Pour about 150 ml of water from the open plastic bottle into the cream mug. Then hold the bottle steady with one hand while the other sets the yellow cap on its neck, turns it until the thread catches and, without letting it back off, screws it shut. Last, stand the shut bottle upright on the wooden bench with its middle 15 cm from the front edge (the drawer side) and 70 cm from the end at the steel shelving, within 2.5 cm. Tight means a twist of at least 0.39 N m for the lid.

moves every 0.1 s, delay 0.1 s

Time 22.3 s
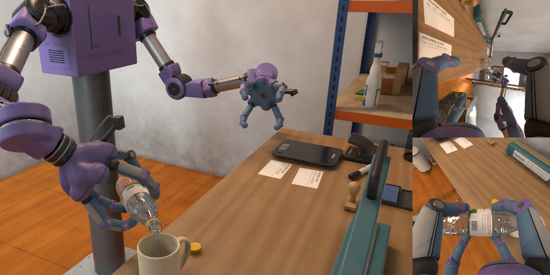C520 R459603428564571529485548414078t500450678i549497678m497548678r451504678 L543591554482526405566432469132t500576679i575500679m500425679r425500679

R500497500502500501500
R500495500504500502500
R501494499505500502500
R500495499504500501500
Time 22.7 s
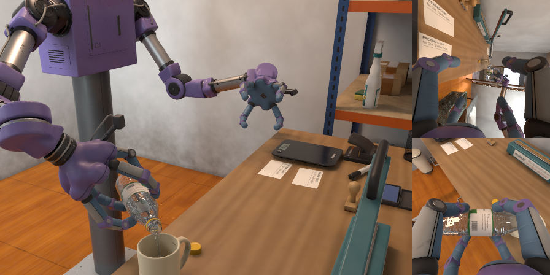C520 R460602428563571531485550415078t500450678i549497678m497548678r451504678 L543591554482526405566432469132t500576679i575500679m500425679r425500679

R500496499502500501500
R500498500501500501500
hold
R500499500501500500500
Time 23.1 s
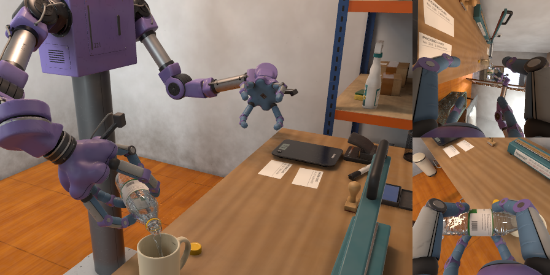C520 R460601428562571533483553417078t500450678i549497678m497548678r451504678 L543591554482526405566432469132t500576679i575500679m500425679r425500679

hold
R500498500501500500500
R500498500501500501500
hold
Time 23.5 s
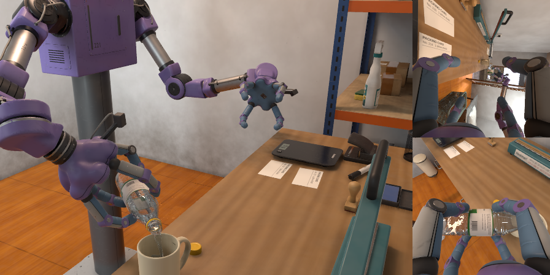C520 R460601428562570534483554418078t500450678i549497678m497548678r451504678 L543591554482526405566432469132t500576679i575500679m500425679r425500679

R500498499501500500500
R500498499501500500500
hold
hold
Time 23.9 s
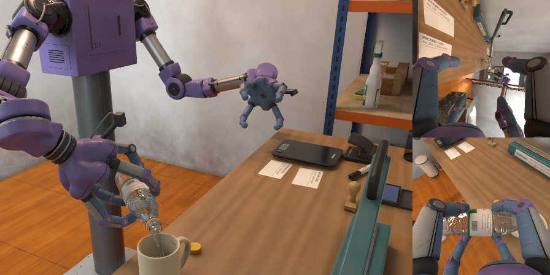C520 R460600428562570535483556419078t500450678i549497678m497548678r451504678 L543591554482526405566432469132t500576679i575500679m500425679r425500679

R499504501497500499500
R499509502492500497500
R498513502488500494500
R498513502485500493500
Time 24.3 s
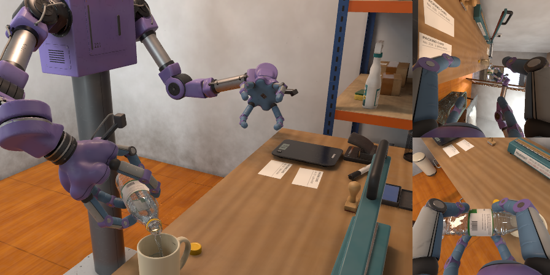C520 R460602428563571532484552416078t500450678i549497678m497548678r451504678 L543591554482526405566432469132t500576679i575500679m500425679r425500679

R499512501484500493500
R500509500484500493500
R500507499486500493500
R500505499488500494500
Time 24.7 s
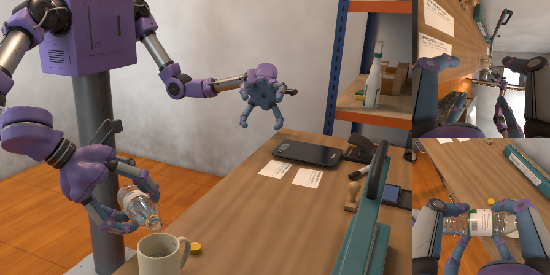C520 R460607428571569514489531405078t500450678i549497678m497548678r451504678 L543591554482526405566432469132t500576679i575500679m500425679r425500679

R500503499491500496500
R500501499495500497500
hold
hold
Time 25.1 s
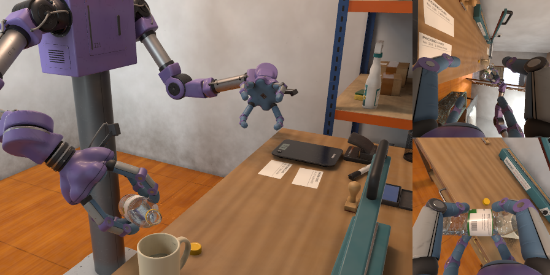C520 R460609427574566507490521403078t500450678i549497677m497548678r451504678 L543591554482526405566432469132t500576679i575500679m500425679r425500679

hold
hold
hold
R500499499498500499500
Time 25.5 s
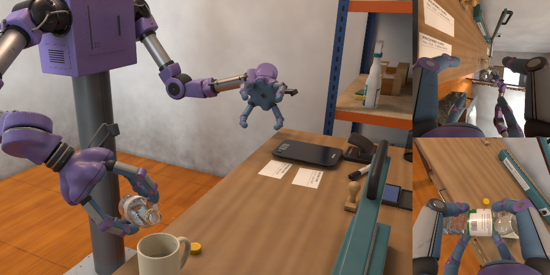C520 R460609427575566507491521403078t500450678i549497677m497548678r451504678 L543591554482526405566432469132t500576679i575500679m500425679r425500679

R501498499495500498500
R502497499490500496500
R506496501487498493500
R515496510488495491500
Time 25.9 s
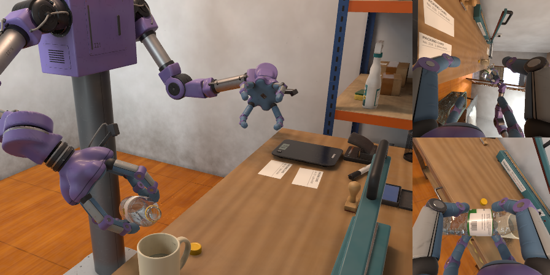C520 R461608426577564502491513401078t500450678i549497677m497548678r451504678 L543591554482526405566432469132t500576679i575500679m500425679r425500679

R525498521489491490500
R532499531491488490500
R535500536493487490500
R536499538494487489500
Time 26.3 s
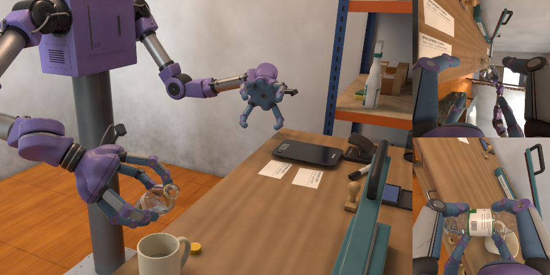C520 R472607436586551503506496400077t500450678i548497677m497547678r451504677 L543591554482526405566432469132t500576679i575500679m500425679r425500679

R536499538493487489500
R535499538493487490500
R535499539493488490500
R534499539493488489500
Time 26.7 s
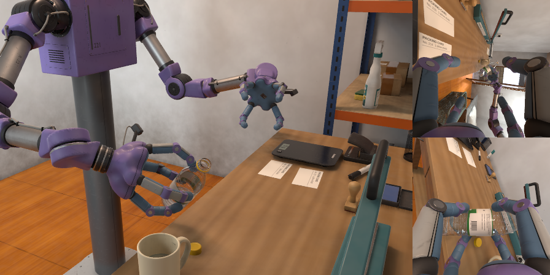C520 R485606451591540514521485403077t500450678i548496677m497547678r451504677 L543591554482526405566432469132t500576679i575500679m500425679r425500679

R534499540493488489500
R534499539494488489500
R534499540493489490500
R534498540493489490500
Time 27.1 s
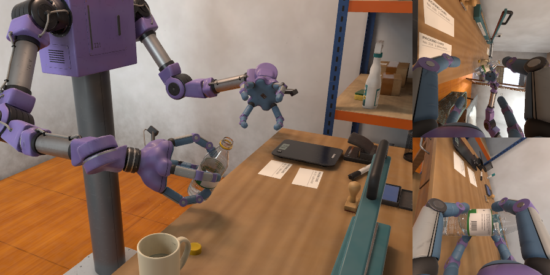C520 R501605471592526528535469412077t500450678i548496677m497547678r452504677 L543591554482526405566432469132t500576679i575500679m500425679r425500679

R533499540493489489500
R533499540493489489500
R533499540492489489500
R533498541492490490500
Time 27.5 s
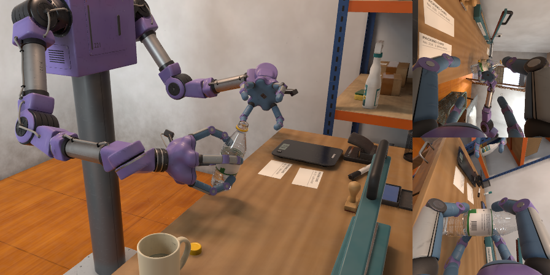C520 R515605488590515541542454422077t500450678i548496677m497547678r452504677 L543591554482526405566432469132t500576679i575500679m500425679r425500679

R533499541493490490500
R532499540493490490500
R531500539493491490500
R526504536493492491500
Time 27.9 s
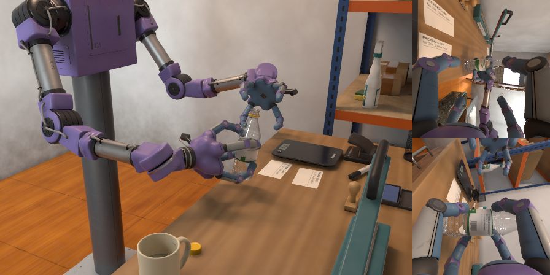C520 R529604506585506552544439435077t500450678i548496677m497547678r452504677 L543591554482526405566432469132t500576679i575500679m500425679r425500679

R521508530494493493500
R514513521496495496500
R508516512498497498500
R504514506499499499500
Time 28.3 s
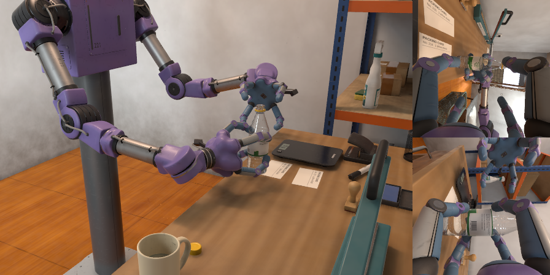C520 R536607517581502559544430443077t500450678i548496677m497547678r452504677 L543591554482526405566432469132t500576679i575500679m500425679r425500679

R502510502
R500505501
hold
hold
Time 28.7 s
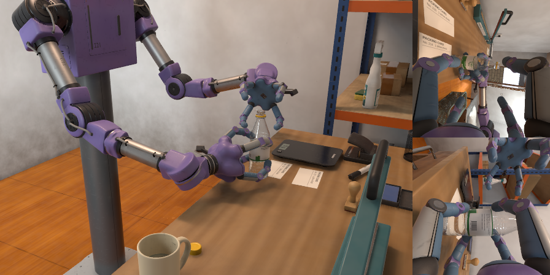C520 R537611519580501560543430444077t500450678i548496677m497547678r452504677 L543591554482526405566432469132t500576679i575500679m500425679r425500679

hold
hold
hold
hold
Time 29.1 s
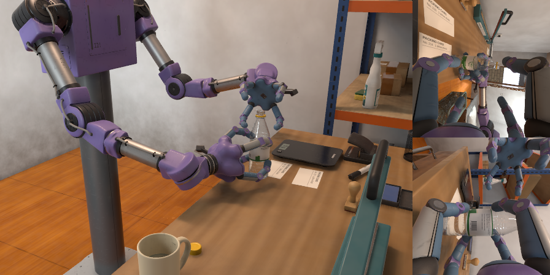C520 R537611519580501560543430444077t500450678i548496677m497547678r452504677 L543591554482526405566432469132t500576679i575500679m500425679r425500679

hold
hold
hold
Ri486504497m503485496r516496496 Lt500499500i498500500m500502500r502500500
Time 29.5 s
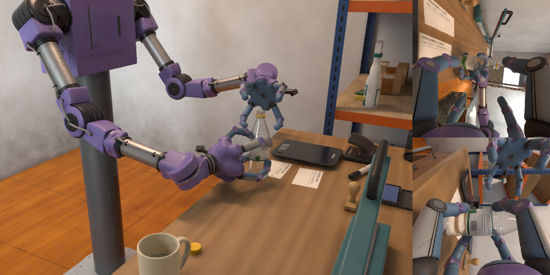C520 R537611519580501560543430444077t500450678i548496677m497547678r452504677 L543591554482526405566432469132t500576679i575500679m500425679r425500679

Rt500501499i497504499m503497499r504496499 Lt500493500i490500500m500510500r510500500
Rt500488501i512504501m503513501r488496501 Lt500498500i497500500m500503500r503500500
Rt500482501i519504501m503520501r481496501 Li501500500m500499500r499500500
Rt500482501i520504501m504521501r479496501 Li504500500m500496500r496500500
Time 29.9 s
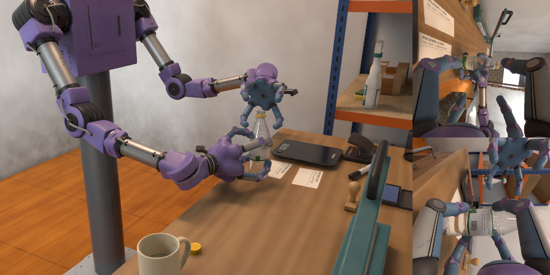C520 R537612519580501560543430444081t500448678i550497678m497549678r450504678 L543591554482526405566432469122t500572679i570500679m500430679r430500679

Rt500490500r486498500
Rt500498500i505500500m500505500r495500500
Ri500499500
Rm500499500r501500500
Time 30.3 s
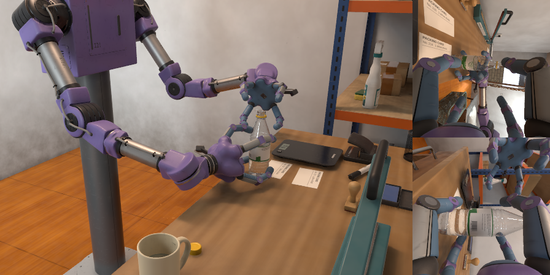C520 R537612519580502560544430444118t500431679i569500679m500569679r431500679 L543591554482526405566432469127t500574679i573500679m500427679r427500679

Ri499500500m500499500r501500500
R498499498
R493498494
R484497487
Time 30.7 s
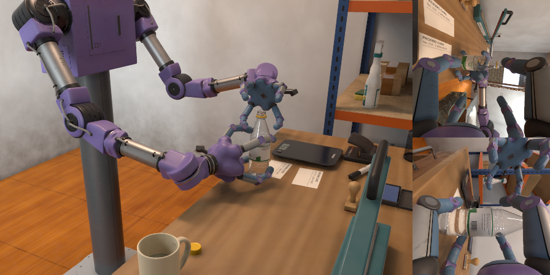C520 R537611519580502560543430444116t500432679i568500679m500568679r432500679 L543591554482526405566432469127t500574679i573500679m500427679r427500679

R472495479499500500500
R467493473496499499500 L500500500
R472495472490497499500
R481497474485495499500
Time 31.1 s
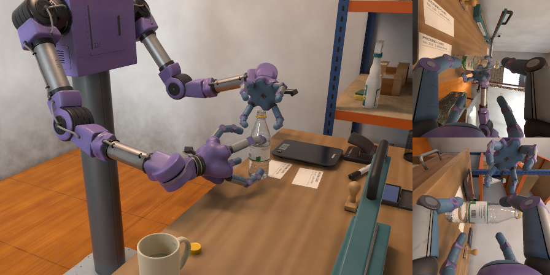C520 R527610511580503560544428446116t500432679i568500679m500568679r432500679 L543591554482526405566432469127t500574679i573500679m500427679r427500679

R489499477483495499500
R493500479482495498500
R495501480482495499500
R495500480482494499500
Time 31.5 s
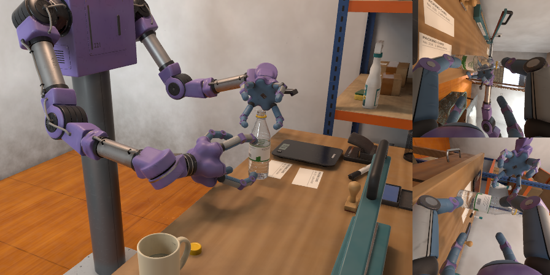C520 R520609500575518563544415471116t500432679i568500679m500568679r432500679 L543591554482526405566432469127t500574679i573500679m500427679r427500679

R494500480482494499500
R494500480482494499500
R494500480481495500500
R495500480482494500500 L500501499
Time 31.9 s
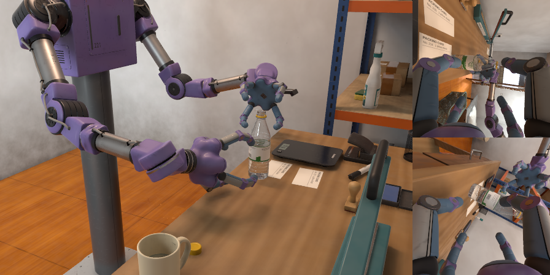C520 R518610492571531563544410494116t500432679i568500679m500568679r432500679 L543591554482526405566432469127t500574679i573500679m500427679r427500679

R495500480482494499500 L500505496498499500500
R495500479482494499500 L499511491497499501500
R494501479482494500500 L497519486495500501500
R494500479482493500500 L497524482493499501500
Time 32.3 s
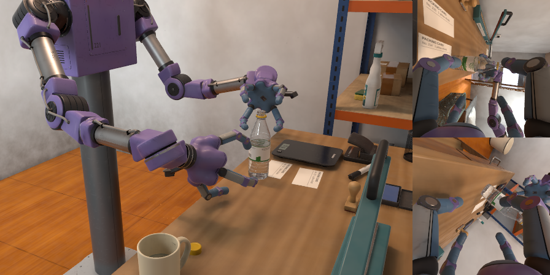C520 R516611483567546559542412522116t500432679i568500679m500568679r432500679 L543593552483524404567431471127t500574679i573500679m500427679r427500679

R494500479482493500500 L496524481493499501500
R495500481484494500500 L496520484494499501500
R496500484487495500500 L498514489496499501500
R497500489491496500500 L499508494498499501500
